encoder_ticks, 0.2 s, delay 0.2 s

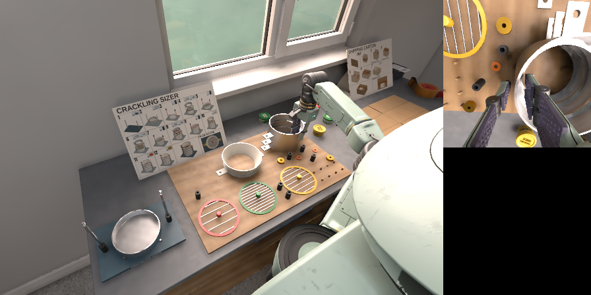R joints 78 100 -87 66 -82 97 -104, 677 -444 108, 1 0 -100, 100 5 1, 25. Torso joints 602. Base. Camera 180 211 736, 64 -35 -69, -48 -88 0
2938,3185,1062,2801,1112,3148,862,25,602,0,0,2048

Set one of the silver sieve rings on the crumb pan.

2940,3183,1060,2804,1111,3144,869,0,602,0,0,2048
